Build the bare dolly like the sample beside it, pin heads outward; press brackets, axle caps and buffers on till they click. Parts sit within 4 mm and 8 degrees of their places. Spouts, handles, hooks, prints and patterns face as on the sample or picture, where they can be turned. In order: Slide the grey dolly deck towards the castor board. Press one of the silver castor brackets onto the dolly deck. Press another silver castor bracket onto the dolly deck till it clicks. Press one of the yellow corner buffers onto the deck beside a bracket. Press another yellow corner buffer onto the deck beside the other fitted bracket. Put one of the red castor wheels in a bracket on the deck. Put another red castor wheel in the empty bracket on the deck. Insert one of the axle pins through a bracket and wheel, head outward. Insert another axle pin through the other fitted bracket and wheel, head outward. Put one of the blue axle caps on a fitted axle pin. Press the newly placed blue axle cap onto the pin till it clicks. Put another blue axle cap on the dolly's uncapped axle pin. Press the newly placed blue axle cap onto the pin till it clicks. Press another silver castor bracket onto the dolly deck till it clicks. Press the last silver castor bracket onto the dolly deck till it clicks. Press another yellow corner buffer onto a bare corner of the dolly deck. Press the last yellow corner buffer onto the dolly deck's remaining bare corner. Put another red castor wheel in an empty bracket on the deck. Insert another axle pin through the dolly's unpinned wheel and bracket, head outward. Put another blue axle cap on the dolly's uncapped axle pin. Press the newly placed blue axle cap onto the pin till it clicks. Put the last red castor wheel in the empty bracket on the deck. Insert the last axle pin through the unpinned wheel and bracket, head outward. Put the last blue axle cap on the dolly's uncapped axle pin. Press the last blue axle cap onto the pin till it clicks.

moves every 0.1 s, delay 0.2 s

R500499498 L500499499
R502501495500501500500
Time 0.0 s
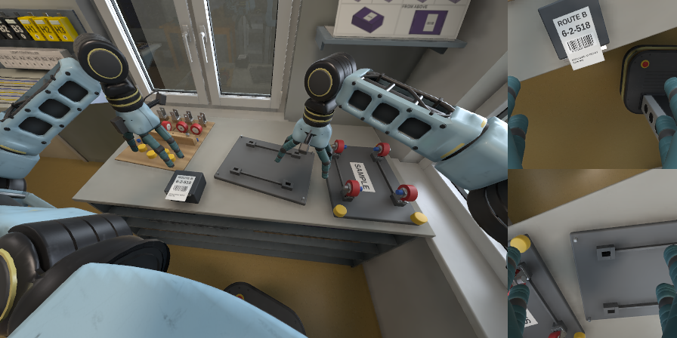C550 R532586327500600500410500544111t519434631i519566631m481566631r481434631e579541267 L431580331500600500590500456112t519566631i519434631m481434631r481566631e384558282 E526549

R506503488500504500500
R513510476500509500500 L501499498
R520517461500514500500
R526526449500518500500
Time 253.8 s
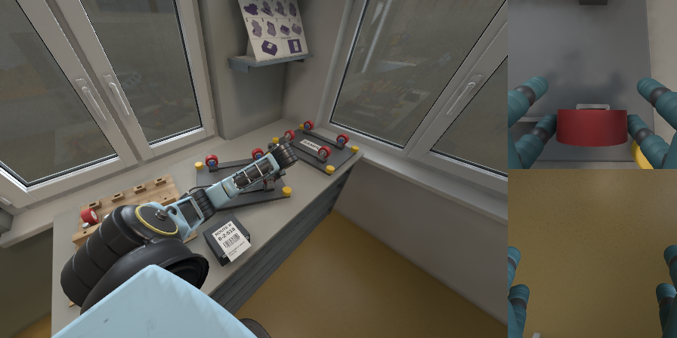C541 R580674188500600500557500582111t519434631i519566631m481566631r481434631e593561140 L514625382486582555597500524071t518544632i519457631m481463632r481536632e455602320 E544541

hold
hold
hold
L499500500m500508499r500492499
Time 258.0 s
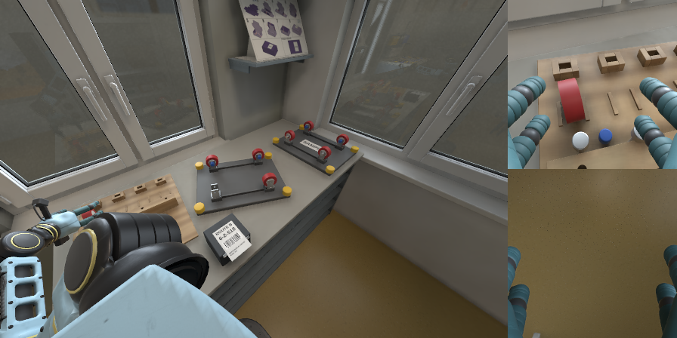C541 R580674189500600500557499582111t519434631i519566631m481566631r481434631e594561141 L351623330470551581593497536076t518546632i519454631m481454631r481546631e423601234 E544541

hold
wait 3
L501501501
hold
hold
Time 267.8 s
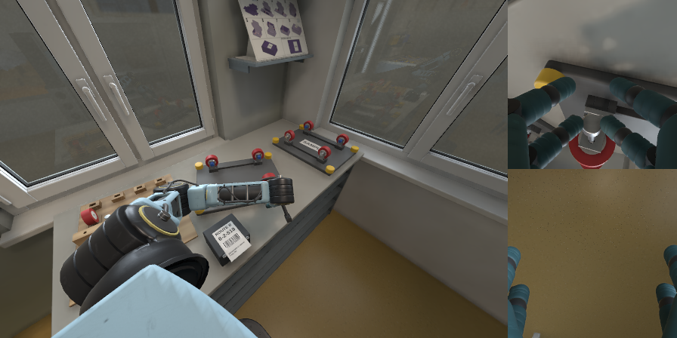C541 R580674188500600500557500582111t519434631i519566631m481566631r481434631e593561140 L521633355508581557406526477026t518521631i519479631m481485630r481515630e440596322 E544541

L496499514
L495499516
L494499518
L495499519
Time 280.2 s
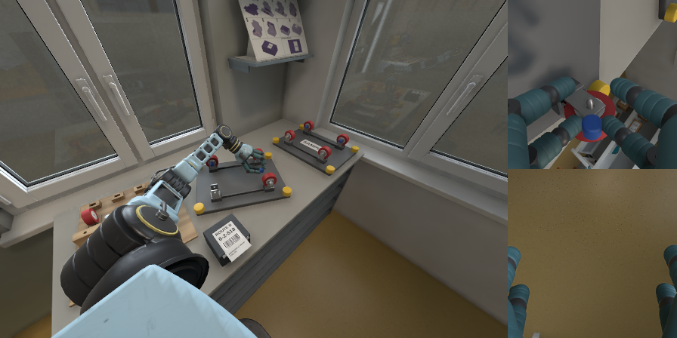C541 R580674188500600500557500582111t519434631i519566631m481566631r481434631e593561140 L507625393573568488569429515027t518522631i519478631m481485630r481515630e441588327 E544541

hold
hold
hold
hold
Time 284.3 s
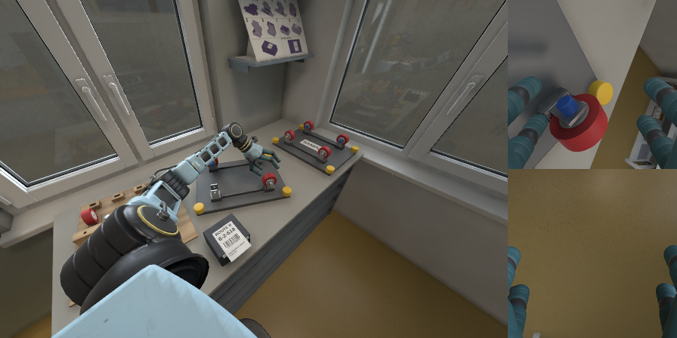C541 R580674188500600500557500582111t519434631i519566631m481566631r481434631e593561140 L514620387564577498571440463082t518549631i519451631m481452631r481549631e436588326 E544541

L506502488528530509500
L506506489527530509500
L506507489526530510500
L505510490522527509500
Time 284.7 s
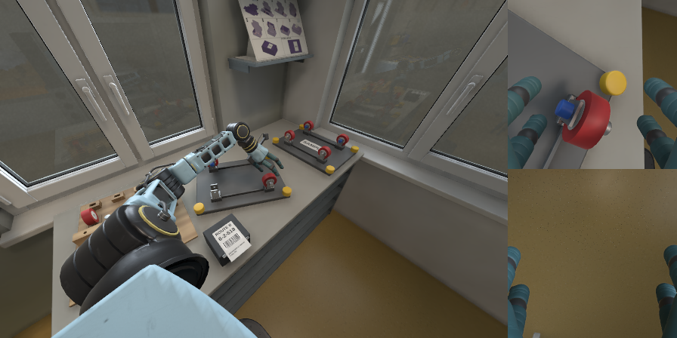C541 R580674188500600500557500582111t519434631i519566631m481566631r481434631e593561140 L516619384557582505557464426082t518549631i519451631m481451631r481549631e434587325 E544541

L504512492518522508500
L502514495511514505500
L501515496506508503500
L500513498
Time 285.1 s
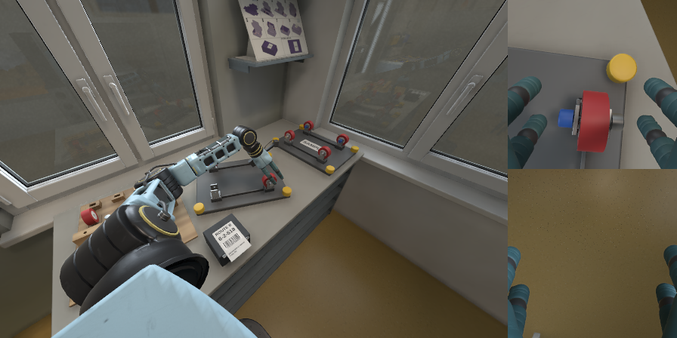C541 R580674188500600500557500582111t519434631i519566631m481566631r481434631e593561140 L518623381550586511531494405082t518549631i519451631m481451631r481549631e433587325 E544541

L500509499
hold
L499502499
L499500499
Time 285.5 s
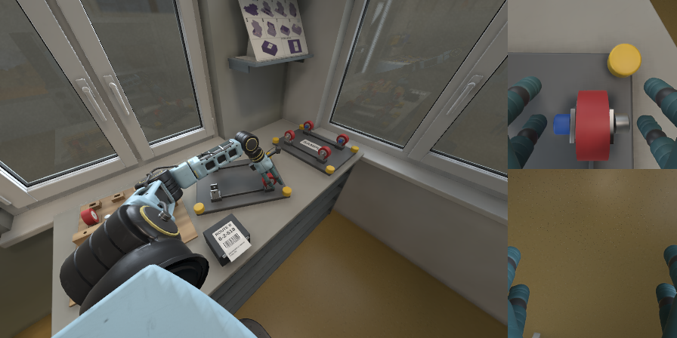C541 R580674188500600500557500582111t519434631i519566631m481566631r481434631e593561140 L518627380548587512524500403082t518549631i519451631m481451631r481549631e433588325 E544541

hold
hold
Lt500488500i500512500m500511500r500488500
hold
Lt500488500i500512500m500511500r500489500
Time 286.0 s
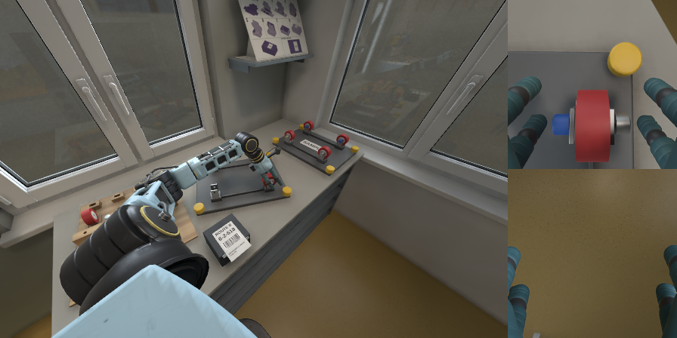C541 R580674188500600500557500582111t519434631i519566631m481566631r481434631e593561140 L518628380549587512524500403077t518547631i519453631m481453631r481547631e433588325 E544541

Lt500490500i500511500m500511500r500489500
Lt500496499m500508499r500491499
Lt500490498i500518497m500522497r500478496
Lt500483495i500529491m500536491r500464490
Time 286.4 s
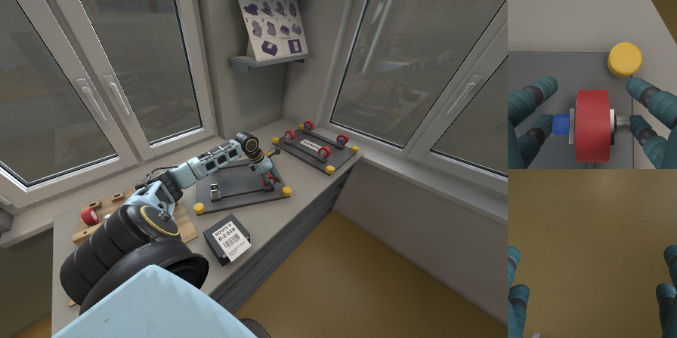C541 R580674188500600500557500582111t519434631i519566631m481566631r481434631e593561140 L518628380549587512524500403049t518533631i519467631m481460631r481539631e433588325 E544541

Lt500481495i500529489m500539489r500461488
Lt500491498i500515495m500535491r500465491
Lt500512504i500480506m500511500r500491500
Lm500512500r500489500
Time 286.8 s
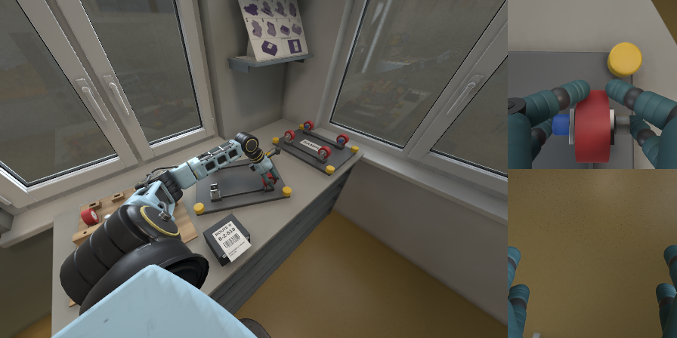C541 R580674188500600500557500582111t519434631i519566631m481566631r481434631e593561140 L518628380549587512524500403006t518516626i519494623m481461631r481538631e433588325 E544541

Lm500515499r500487499
Li500490502m500517499r500485499
Lm500518498r500483499
Lm500520497r500481498
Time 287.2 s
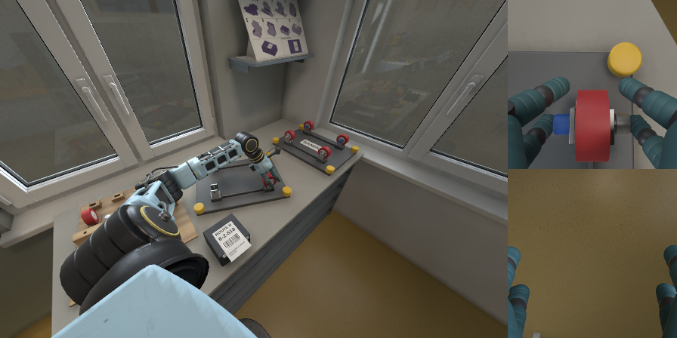C541 R580674188500600500557500582111t519434631i519566631m481566631r481434631e593561140 L518628380549587512524500403040t518529631i519473631m481460632r481539632e433588325 E544541

Lm500521497r500480498
Lm500523496r500478497
Lm500525496r500476496
Lm500526495r500475496
Lm500528495r500473495
Lm500529494r500472494
Lm500531493r500470494
Lm500532493r500469493
Lm500533492r500467492
Lm500535491r500466492
Lm500536490r500465491
Lm500537489r500463490
Lm500539489r500462489
Lm500540488r500461488
Lm500541487r500459487
Lm500542486r500458487
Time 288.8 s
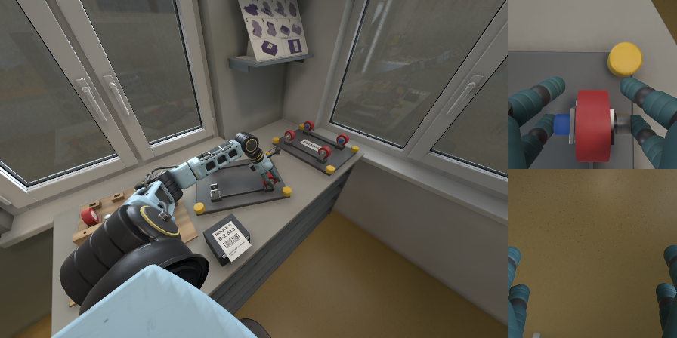C541 R580674188500600500557500582111t519434631i519566631m481566631r481434631e593561140 L518628380549587512524499403043t518530631i519470631m481462632r481539632e433588325 E544541

Lm500543485r500457486
Lm500544485r500456485
Lm500545484r500455484
Lm500546484r500455484
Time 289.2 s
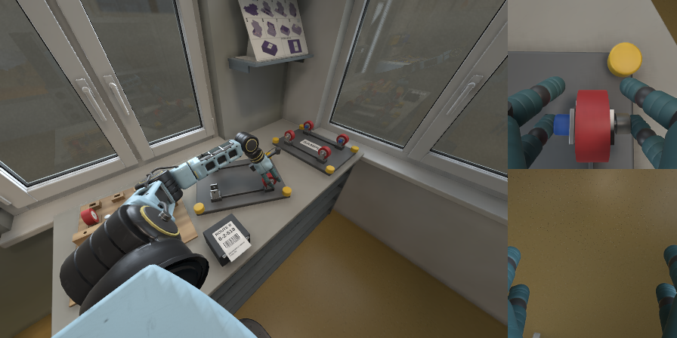C541 R580674188500600500557500582111t519434631i519566631m481566631r481434631e593561140 L518628380549587512524499403043t518530631i519470631m481462632r481538632e433588325 E544541

Lt500506500i500494500m500534492r500467492
Lt500522500i500486500m500486499r500514499
Lt500521500i500486500
Lt500515500i500486500m500486499r500514499
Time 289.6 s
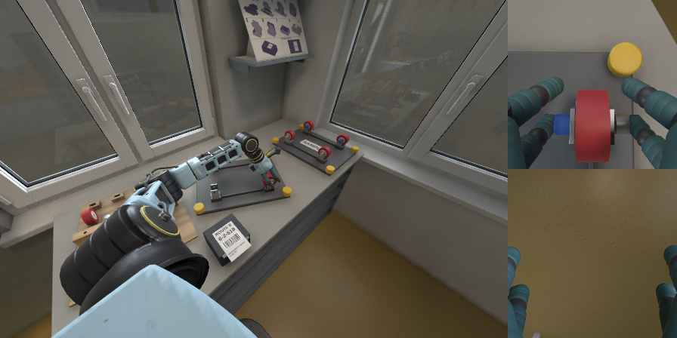C541 R580674188500600500557500582111t519434631i519566631m481566631r481434631e593561140 L518628380549587512524500403056t518538631i519465631m481461632r481539632e433588325 E544541

Li500489500m500488499r500512499
Li500491500m500494500r500506500
Li500494500m500498500r500502500
Lm500501500r500499500
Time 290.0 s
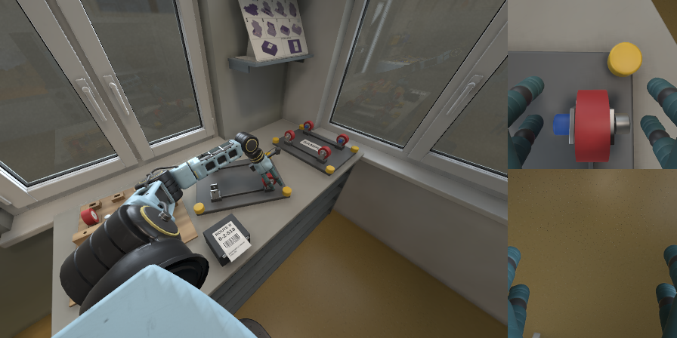C541 R580674188500600500557500582111t519434631i519566631m481566631r481434631e593561140 L518628380549587512524500403084t518552631i519452631m481447631r481553631e433588325 E544541

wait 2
L500495500t500496500i500505500m500506500r500494500
L498490499i500509499
L491482498t500496499i500504499m500506500r500494500
L481477497500499501500t500496500i500504500m500506500r500494500
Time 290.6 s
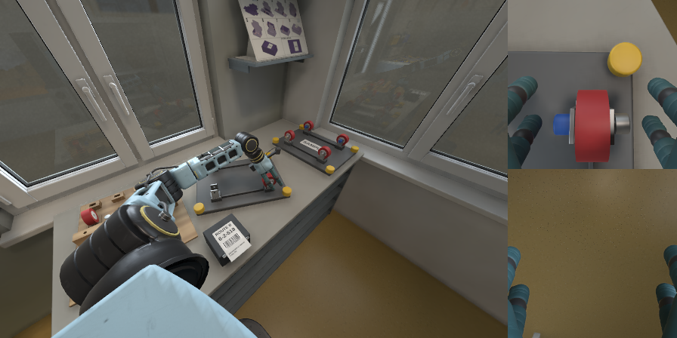C541 R580674188500600500557500582111t519434631i519566631m481566631r481434631e593561140 L518627380549587512524499403085t518551631i519450631m481449631r481551631e433587325 E544541

L463477497499497502500t500495500i500503500e469473497
L449481496498496503500t500494500i500511500m500510500r500491500
L442488495497496504500t500498500i500502500m500502500r500498500
L445492495497497504500e463469483
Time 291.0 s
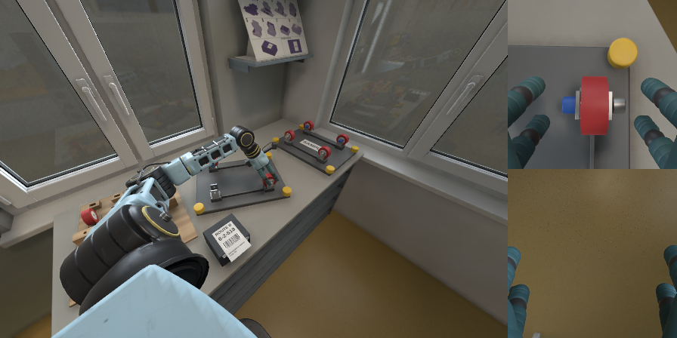C541 R580674188500600500557500582111t519434631i519566631m481566631r481434631e593561140 L512621380548587512526500403075t518546631i519455631m481455631r481545631e427583324 E544541

L447495495497498504500e474499478
L440497495498497504500
L428499495498495504500
L421500494497494505500
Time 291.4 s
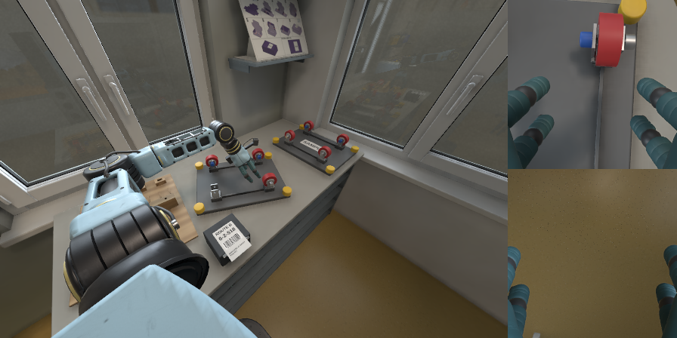C541 R580674188500600500557500582111t519434631i519566631m481566631r481434631e593561140 L493617378544589511530498404070t518544631i519458631m481457631r481543631e414572319 E544541

L420501492497494505500
L423502488497495506500e484512466
L424502485497495506500e484508466
L424502481497495506500e486507466
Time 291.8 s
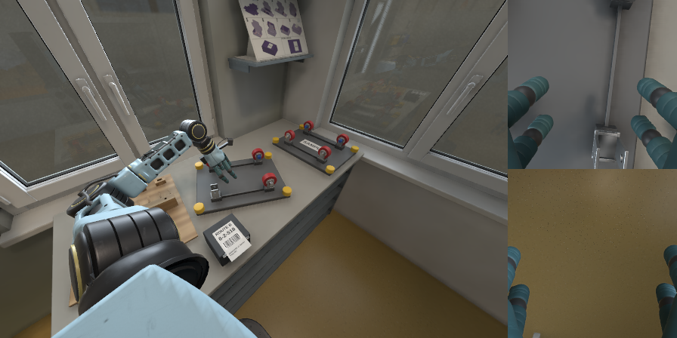C541 R580674188500600500557500582111t519434631i519566631m481566631r481434631e594561140 L468617376540591512535497406071t518544631i519457631m481457631r481543631e408584306 E544541

L425502478497495505500e488508466
L426503475497495505500e490507466
L427504474498495506500e491504467
L426505473498495506500e492501469
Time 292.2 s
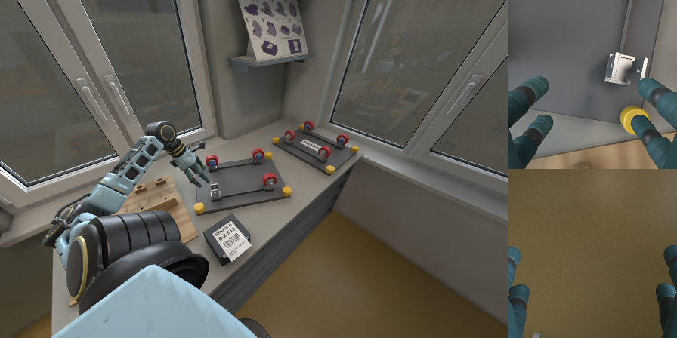C541 R580674188500600500557500582111t519434631i519566631m481566631r481434631e594561140 L438617369534594511541496409071t518544631i519457631m481457631r481543631e402588291 E544541

L426505473497494506500e492498472
L426506474497494506500e492496476
L426506475497494506500e493494480
L425507476498494505500e495495486
